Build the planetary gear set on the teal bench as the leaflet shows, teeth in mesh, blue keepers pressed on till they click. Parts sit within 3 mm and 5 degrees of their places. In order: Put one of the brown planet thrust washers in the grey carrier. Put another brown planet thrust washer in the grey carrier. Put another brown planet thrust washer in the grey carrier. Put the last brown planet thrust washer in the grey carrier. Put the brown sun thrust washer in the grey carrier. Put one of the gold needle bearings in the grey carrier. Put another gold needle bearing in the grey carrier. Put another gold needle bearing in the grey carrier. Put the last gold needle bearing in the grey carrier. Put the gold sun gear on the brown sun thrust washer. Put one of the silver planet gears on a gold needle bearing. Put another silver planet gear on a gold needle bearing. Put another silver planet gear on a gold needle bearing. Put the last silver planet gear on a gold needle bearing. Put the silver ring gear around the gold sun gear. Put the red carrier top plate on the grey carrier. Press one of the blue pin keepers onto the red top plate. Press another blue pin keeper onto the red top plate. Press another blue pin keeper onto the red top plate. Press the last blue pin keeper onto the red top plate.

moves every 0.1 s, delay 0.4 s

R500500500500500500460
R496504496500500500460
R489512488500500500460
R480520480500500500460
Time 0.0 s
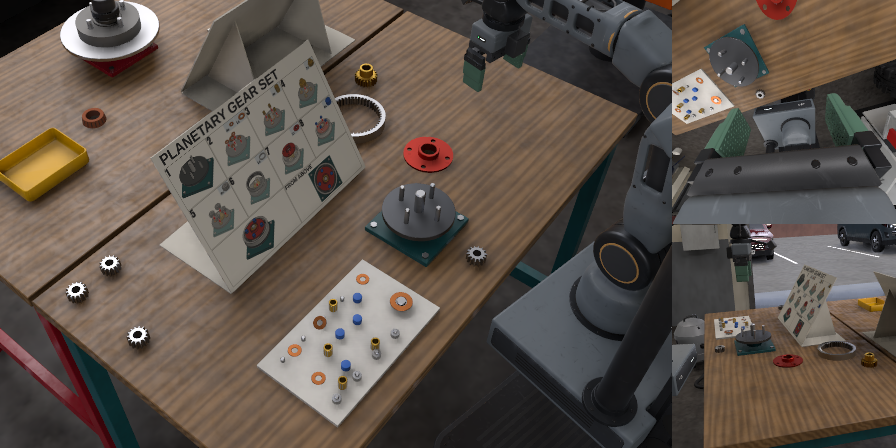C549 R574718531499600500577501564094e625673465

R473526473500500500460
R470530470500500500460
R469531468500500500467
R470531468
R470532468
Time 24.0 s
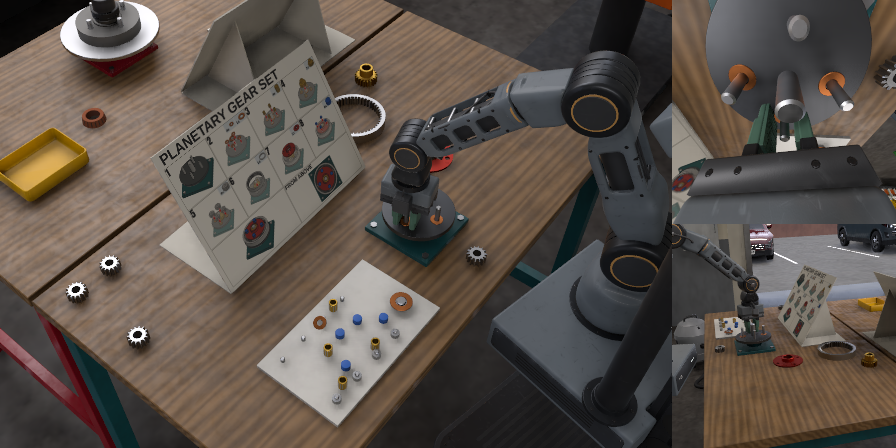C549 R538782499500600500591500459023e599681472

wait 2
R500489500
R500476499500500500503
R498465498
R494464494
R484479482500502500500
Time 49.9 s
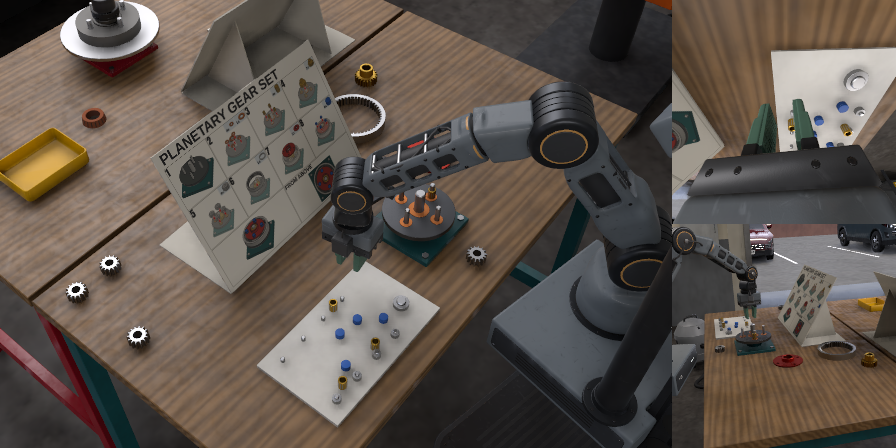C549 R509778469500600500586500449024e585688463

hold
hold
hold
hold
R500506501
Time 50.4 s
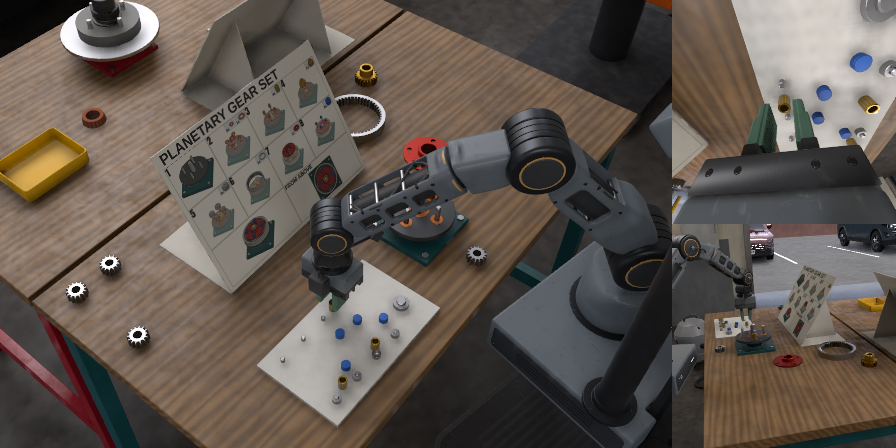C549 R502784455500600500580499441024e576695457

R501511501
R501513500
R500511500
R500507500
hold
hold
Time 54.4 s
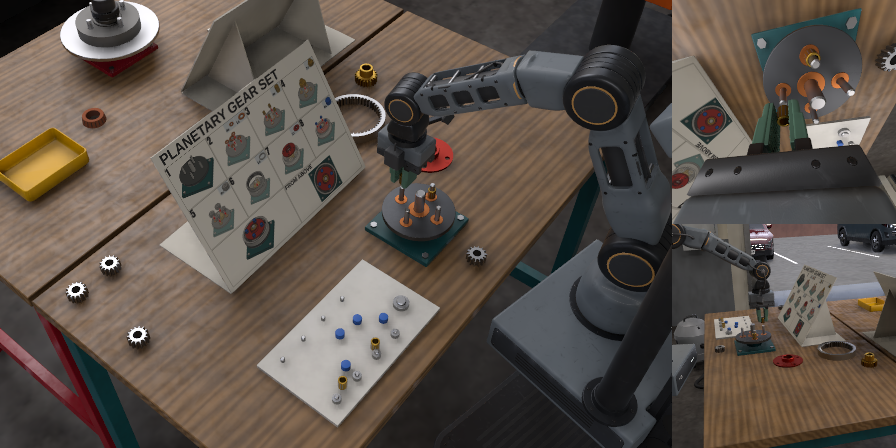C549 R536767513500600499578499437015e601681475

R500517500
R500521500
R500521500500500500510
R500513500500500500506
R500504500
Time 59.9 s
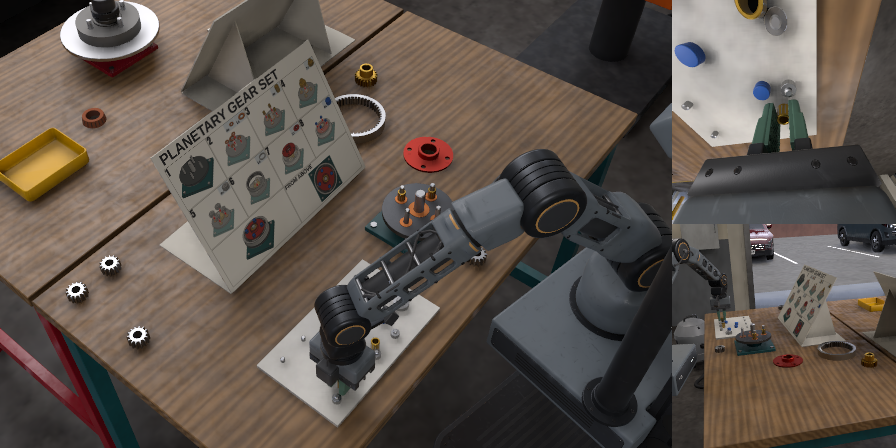C549 R506789416500600500578500437015e576699439

R526488546
R528491548
R528491548
R528491548
R527491549
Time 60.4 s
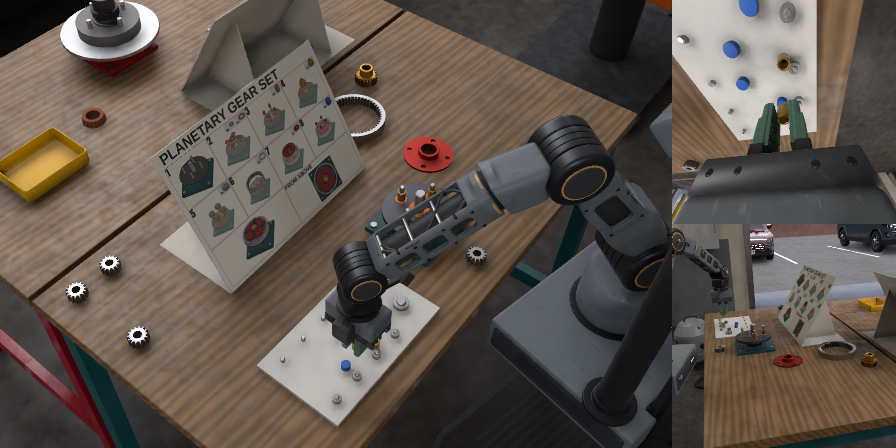C549 R514777430500600499578500437015e585689446

R527491549
R527491548
R528490548
R528490548
R528491548
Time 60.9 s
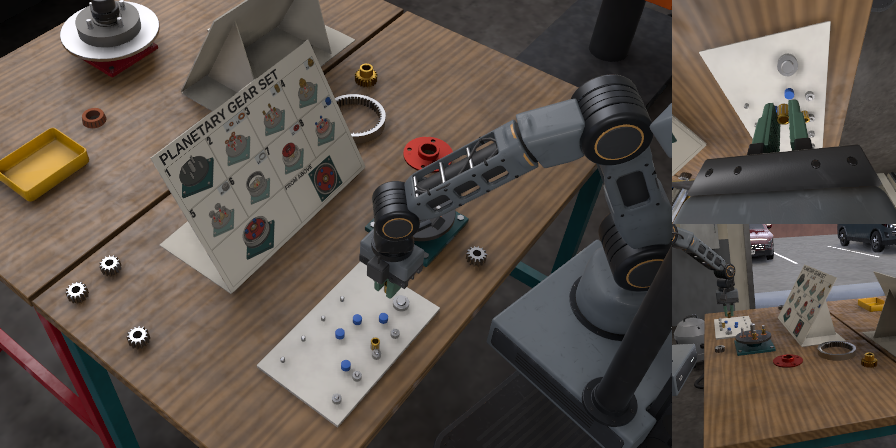C549 R528773456500600499578500437015e599680457

R527492549
R527491549
R526492546
R520497534
R512503521501499499500
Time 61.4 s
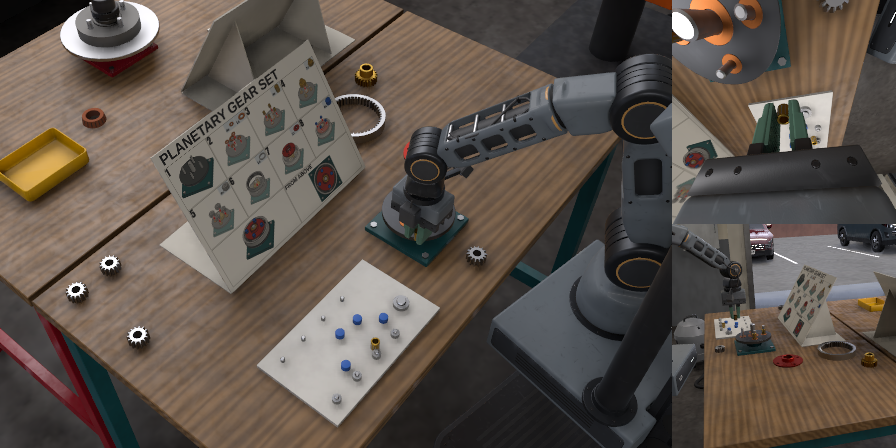C549 R542768482499600499578500437015e611675463

R505504510
hold
hold
hold
hold
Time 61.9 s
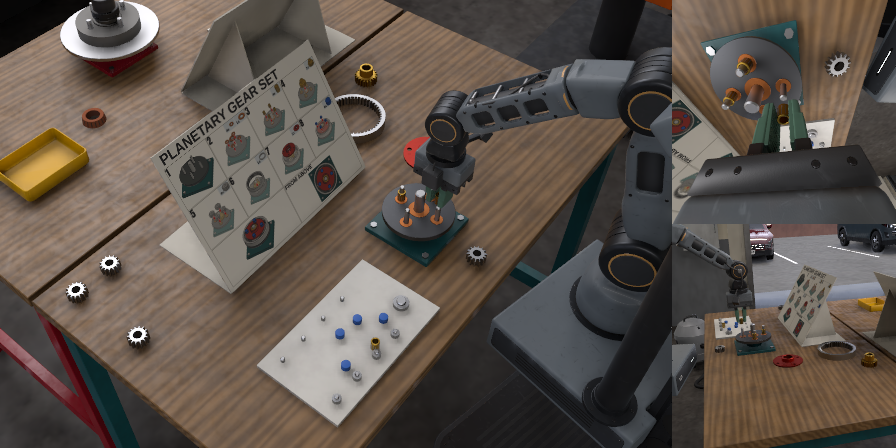C549 R552766500500600500578500438015e617674466

R501507500
R501513500
R500517500
R500517500
R500520500
R501521500499500500510
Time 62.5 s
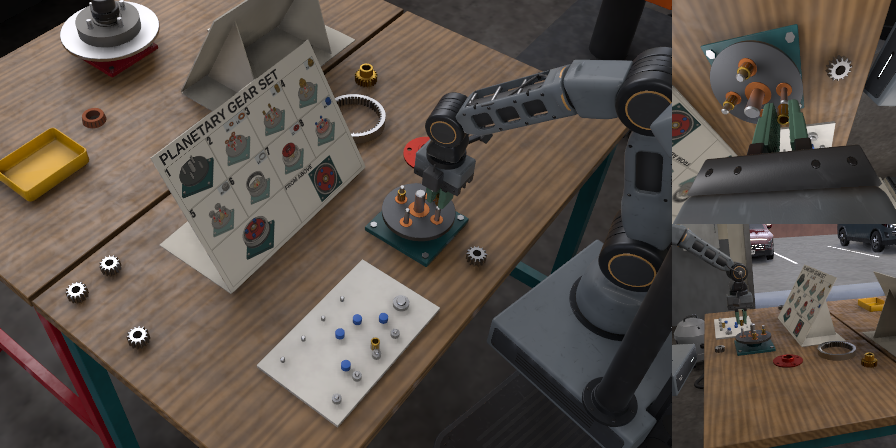C549 R553768500500600500578500438015e616675466

R501514500500500500506
hold
hold
hold
hold
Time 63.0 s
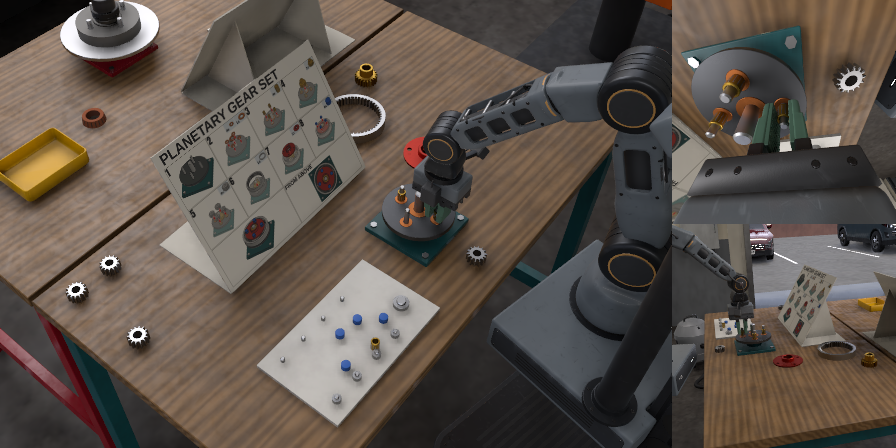C549 R552778500500600500578499438015e611676469

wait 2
R499486500
R498473499500500500503
R495471490500497500500
R488479479500493500500
R481493466500489500500
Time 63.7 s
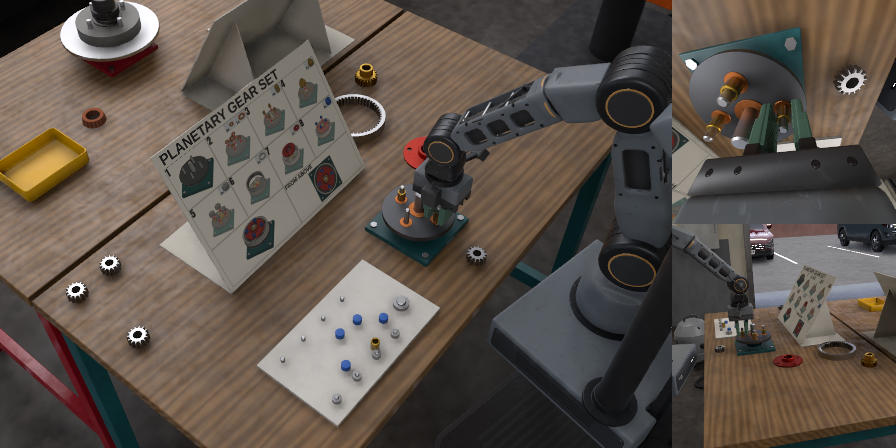C549 R553779500500600500578500438021e610676469

R476506456499486500500
R473513451499484500500
R473515450499484500500
R473515450500484500500
R473514451500484501500
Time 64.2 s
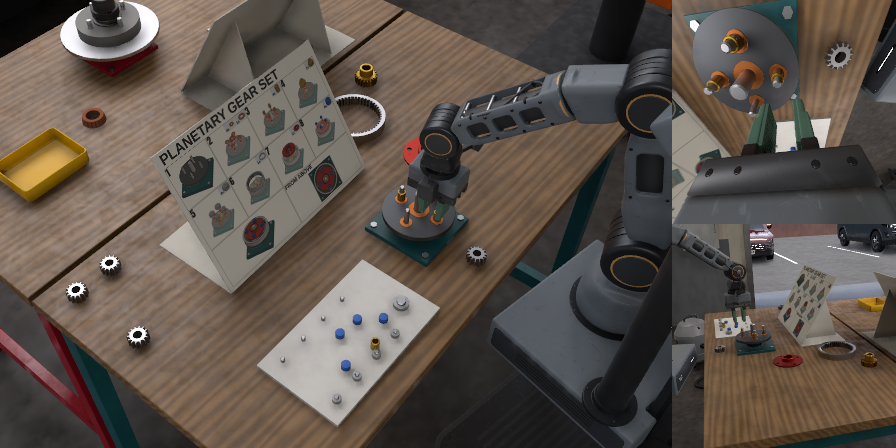C549 R548768492500600501584500445024e615675465

R473514451499484501500
R474514451499484500500
R474515451499484500500
R475515453499484500500
R481514464499488501500
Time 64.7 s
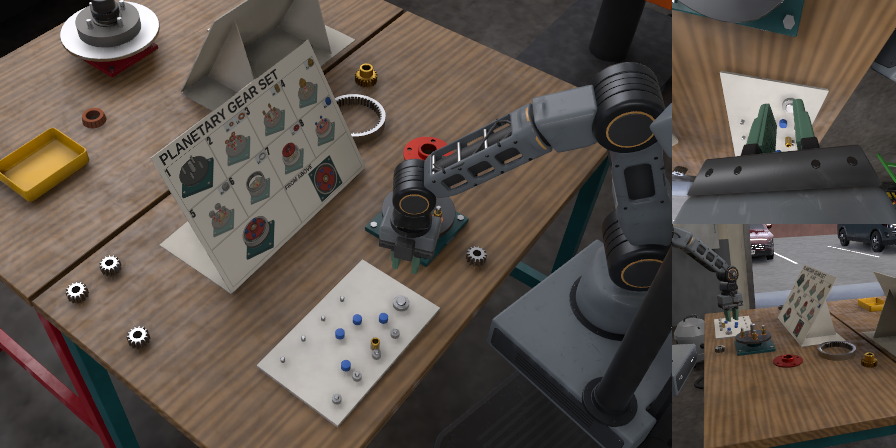C549 R534775465500600501596500472024e603678460

R488513478499493501500
R494509490
R498504497500499500500
R500500500
hold
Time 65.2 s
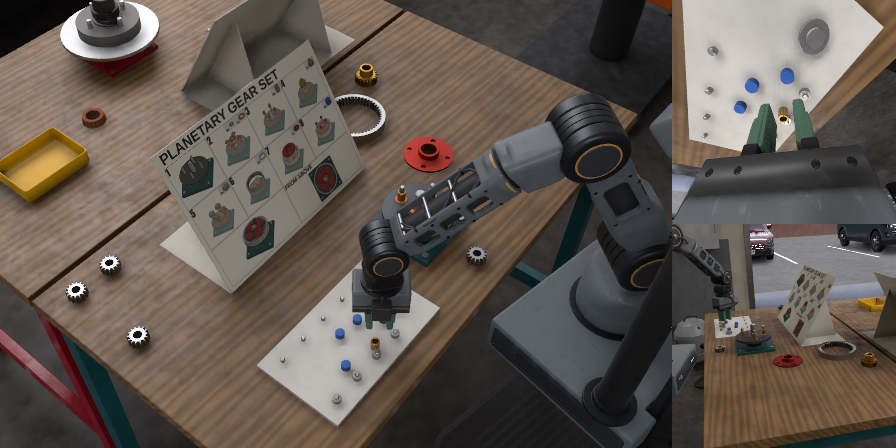C549 R522782441500600500600500500024e590685451

hold
hold
R501504497
R502508494
R501511495
R500511498
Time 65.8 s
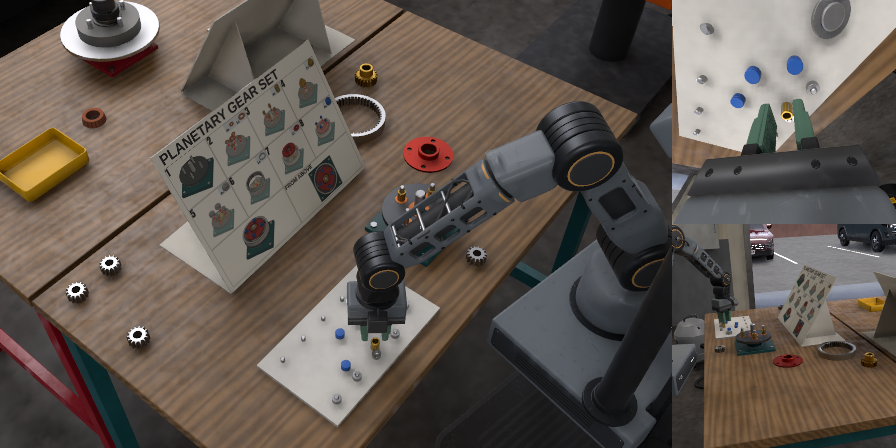C549 R520784438500600500600500502024e588686450

R500507500
hold
hold
R500500500500500500484
R500500500
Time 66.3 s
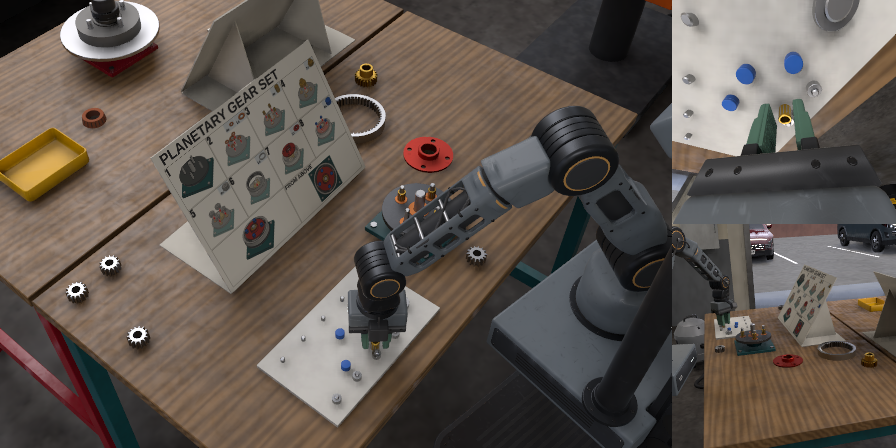C549 R521788436500600500600500502024e586688449

hold
hold
hold
hold
hold
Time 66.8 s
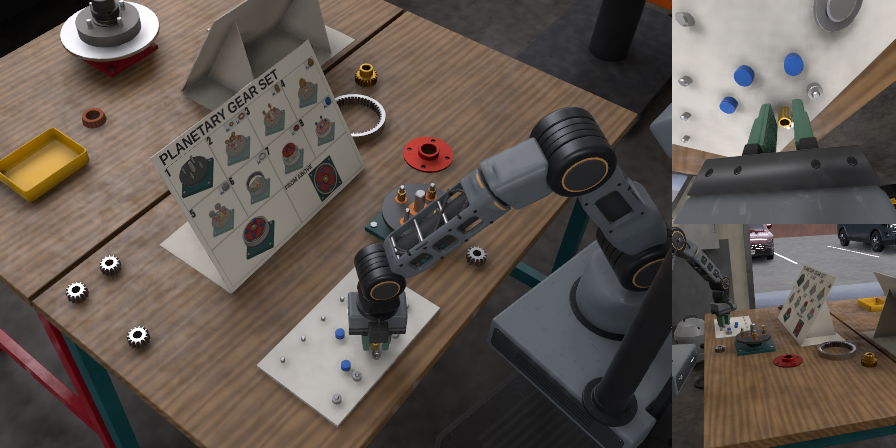C549 R521789436500600500600500502018e586688449

hold
R500488501
R501477504
R505473515500502500500
R508477529500504500500
R511482540500506500500
R514486547500507500500
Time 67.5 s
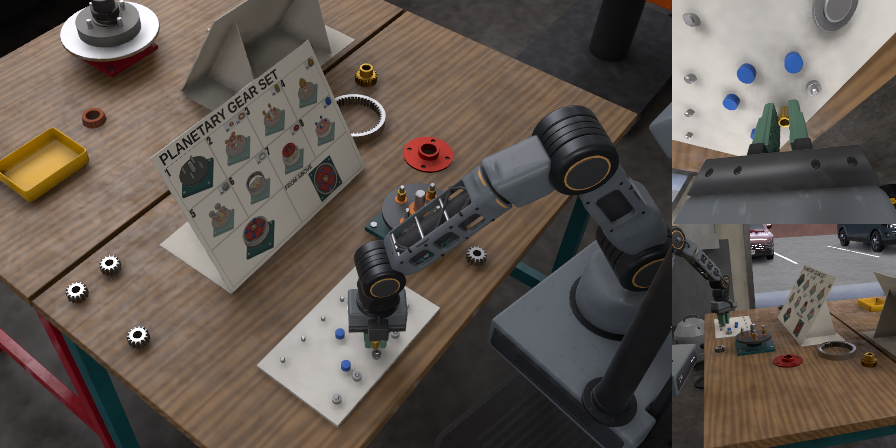C549 R521786437500600500600500502015e587687449

R514488549500507500500
R514488549500507499500
R514488549501507499500
R514488549501507500500
R514488550501507500500
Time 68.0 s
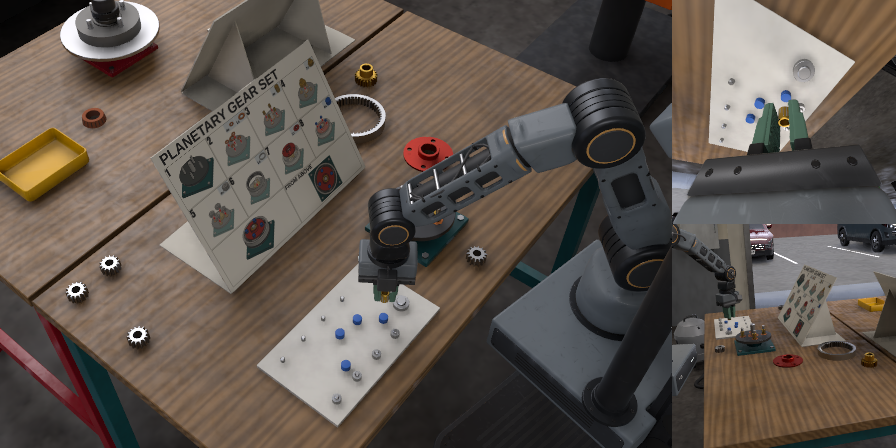C549 R526775455500600499600500493015e596681456

R515488550500506499500
R514488549500506499500
R513490546501506500500
R509496534501505500500
R505502520501503500500
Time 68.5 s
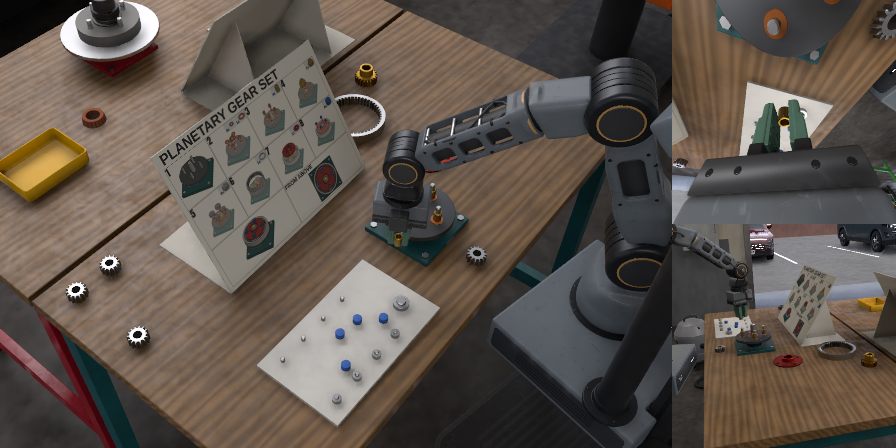C549 R533769482500600500598500480015e603678464

R502503509
hold
R500500500
hold
hold
